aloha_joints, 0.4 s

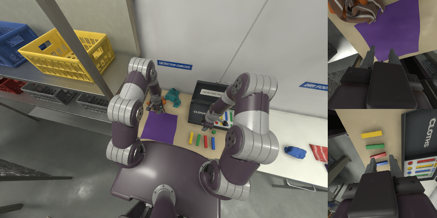R joints -2 32 26 111 -1 12 -88, 380 -180 1044, -2 0 -100, 100 0 -2, 39. L joints 0 38 27 97 0 20 -30, 428 187 1031, -4 0 -100, -51 -86 2, 42. Torso joints 916. Base. Head 15 58. Camera 10 18 1777, 51 14 -85, 26 -97 0
[-0.007, 0.663, 0.464, 1.695, -0.005, 0.356, -0.520, 0.44, -0.028, 0.567, 0.449, 1.937, -0.014, 0.211, -1.528, 0.41, 0.916, 0.000, 0.000, 0.000, 0.263, 1.012]

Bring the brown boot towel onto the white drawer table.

[-0.049, 0.859, 0.387, 1.461, 0.021, 0.469, -0.637, 0.44, -0.028, 0.567, 0.448, 1.936, -0.014, 0.212, -1.527, 0.41, 0.916, 0.000, 0.000, 0.000, 0.264, 1.012]
